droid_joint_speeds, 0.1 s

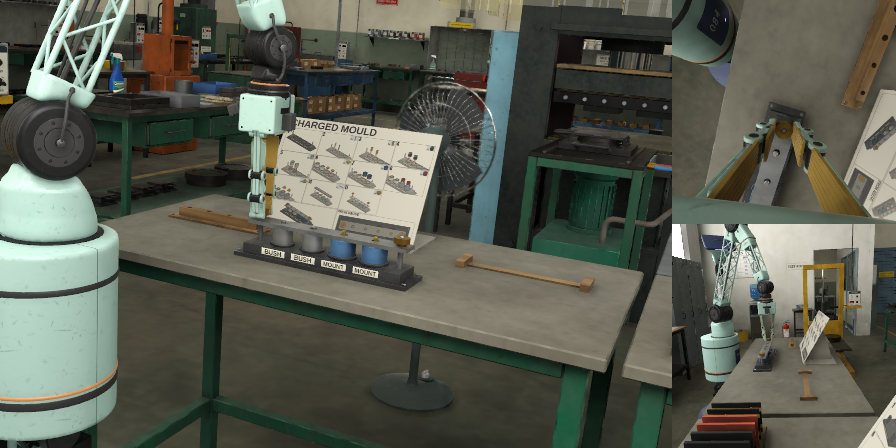R joints 30 17 141 1 22 51, 421 -224 109, 0 0 -100, 99 16 0, 32. Torso joints 83. Base. Camera -1044 -1097 481, 88 42 -23, 44 -89 8

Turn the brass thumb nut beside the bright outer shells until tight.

[0.04, 0.02, -0.04, 0.13, 0.07, 1.38, 0.87, 0.000, 0.000, 0.000, 0.00]
